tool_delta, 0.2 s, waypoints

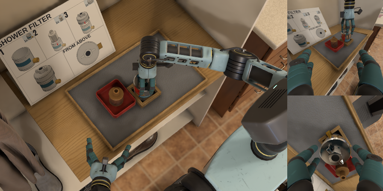R 81 1281 669, -1 100 0, 9 0 -100, 84, tips 19 -50 131, 19 51 132, -19 52 131, -19 -49 132. L -47 1224 377, 10 38 92, 99 7 -14, 112, tips 19 66 131, 19 -66 131, -19 -66 131, -19 66 131. Base. Camera 1400, 5 90 43, 100 -6 0

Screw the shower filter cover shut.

R506504455505493486528t499484500i500515499m500514499r500485499 L500500500500500500500 B500500500
